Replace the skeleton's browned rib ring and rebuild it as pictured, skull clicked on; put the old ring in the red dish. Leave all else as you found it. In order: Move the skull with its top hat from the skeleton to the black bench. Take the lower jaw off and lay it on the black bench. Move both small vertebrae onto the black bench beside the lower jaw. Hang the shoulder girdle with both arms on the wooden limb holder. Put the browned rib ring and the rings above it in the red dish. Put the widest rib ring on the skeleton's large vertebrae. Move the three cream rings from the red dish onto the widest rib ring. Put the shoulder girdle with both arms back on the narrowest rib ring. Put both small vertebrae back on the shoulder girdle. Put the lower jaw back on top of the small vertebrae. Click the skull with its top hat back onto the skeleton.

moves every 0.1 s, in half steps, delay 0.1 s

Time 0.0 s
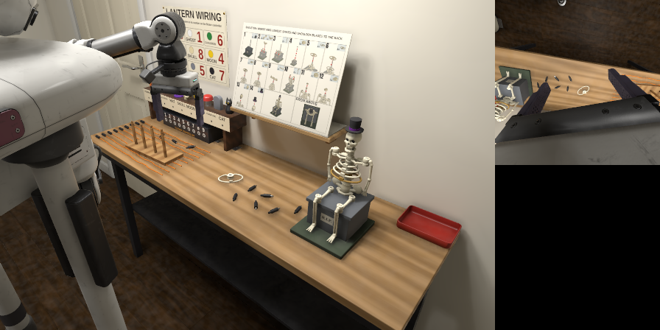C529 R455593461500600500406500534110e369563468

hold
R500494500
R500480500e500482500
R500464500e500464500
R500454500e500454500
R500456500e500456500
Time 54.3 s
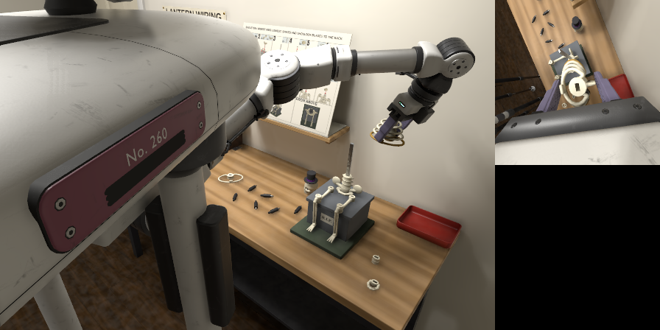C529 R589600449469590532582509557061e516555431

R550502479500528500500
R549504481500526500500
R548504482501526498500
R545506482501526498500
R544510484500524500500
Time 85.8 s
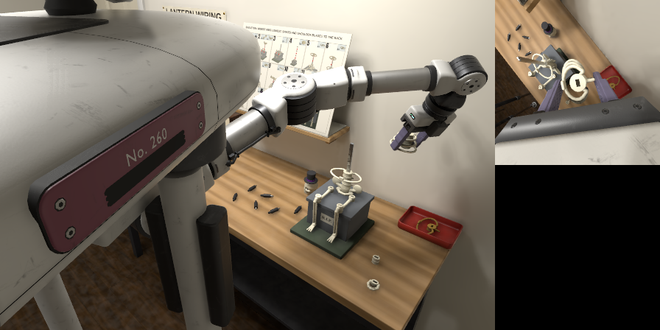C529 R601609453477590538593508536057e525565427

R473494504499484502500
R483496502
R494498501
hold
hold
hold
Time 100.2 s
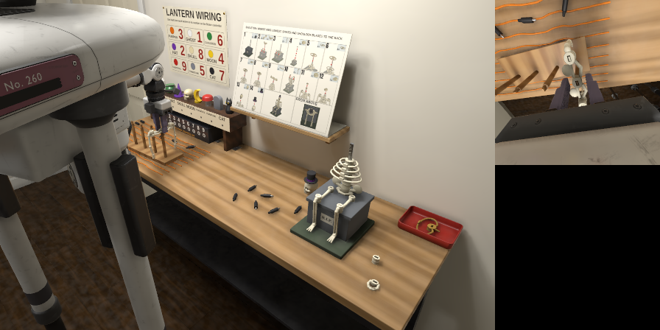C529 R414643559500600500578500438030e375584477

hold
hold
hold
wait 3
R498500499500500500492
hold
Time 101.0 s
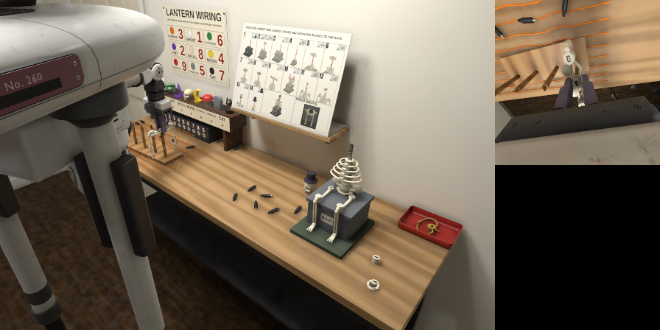C529 R414643559500600500578500438019e375584477

hold
hold
R500490500
R500478500
R503462500
R507452495
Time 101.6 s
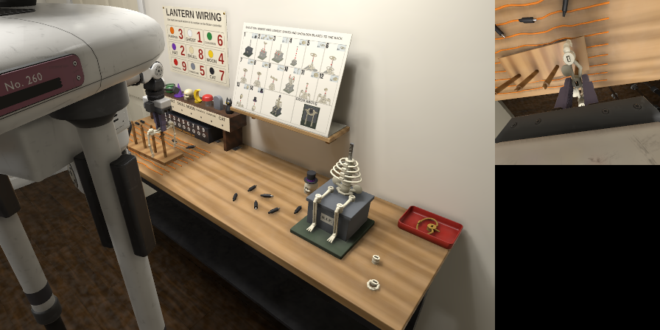C529 R414641559500600500578500438018e375583477

R520450485
R531460474500502500500
R546472465
R556480456500504500500
R568482447500510500500
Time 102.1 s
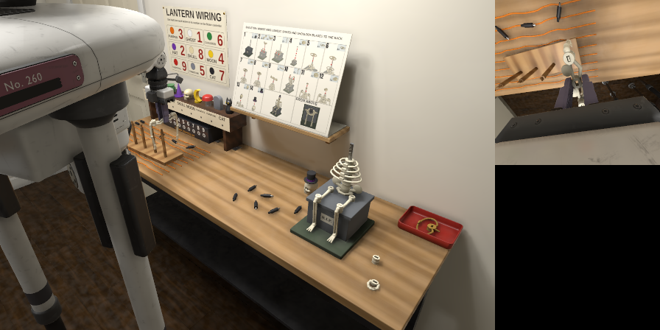C529 R422630553500600500578500437018e374577475

R576482441498514499500
R580482439497518500500e506494502
R580482439497522500500e511496506
R580482439500526500500
R579480438500528500500
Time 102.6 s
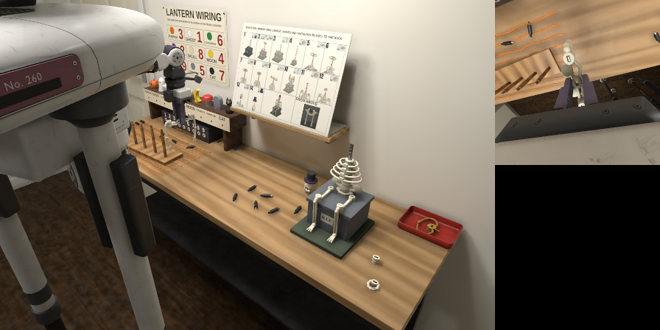C529 R440625539500600500568500427018e375575475

R580480439500528500500
R580482439498530499500
R580482439498530499500
R580480439500530500500
R579480438500532500500
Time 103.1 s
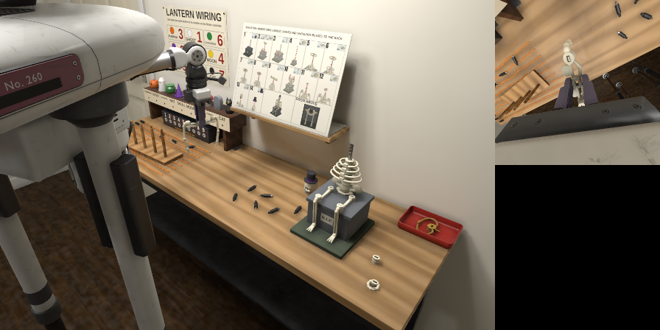C529 R461620522500600500547500412018e382572479

R579482438500532500500
R579482441498530499500
R580480439498530499500
R580480439500530500500
R579482438500530500500
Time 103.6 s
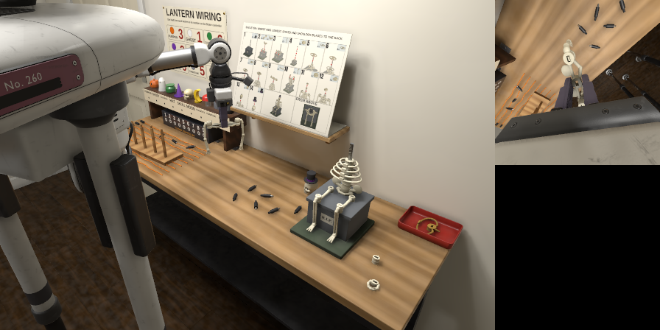C529 R482615506500600500520500402018e394568484

R579482438500530500500e569494517
R579480441500530500500
R579480441500530500500
R580482439498530499500
R579482438498530499500
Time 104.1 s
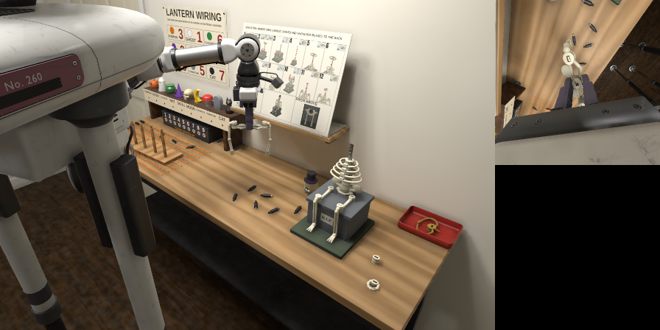C529 R503610489500600500492500400018e413565488

R580482439500532500500
R580480439501532498500
R580480439501530498500
R578482439500530500500
R578482439500530500500
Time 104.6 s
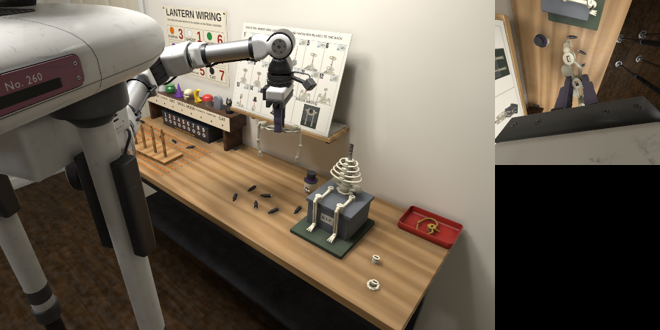C529 R524605473500600500464500407018e435562487

R580482439498530499500
R580480439498528499500
R576482441501524498500
R575482445501520498500
R577484459500516500500
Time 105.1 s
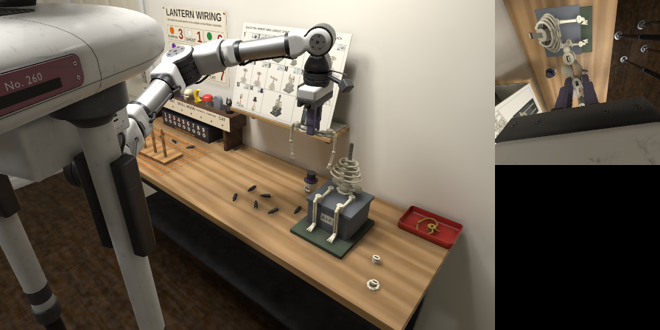C529 R545600457500600500442500419018e459560480

R577486478500514500500
R573492505500510497500
R565496527500506497500
R551504539
R537512537501502498500
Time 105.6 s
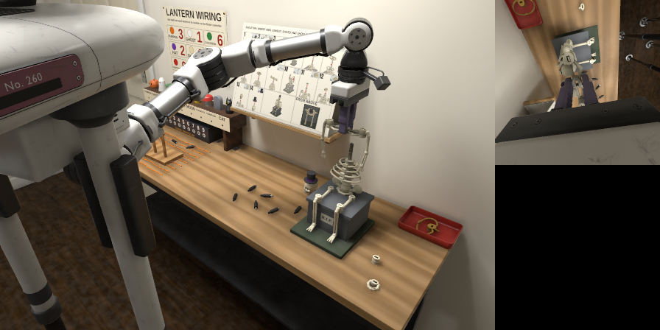C529 R564597453500600499433500426018e477560469

R523528526
R511540514
R505538507500500500500
R500526503
R499514502
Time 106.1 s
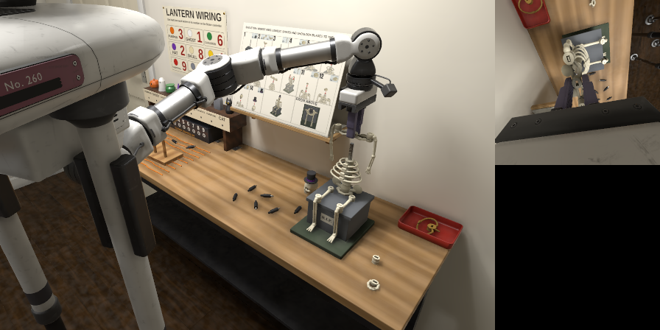C529 R570604459500600500432500427018e481564467

hold
hold
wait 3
R501498498
hold
hold
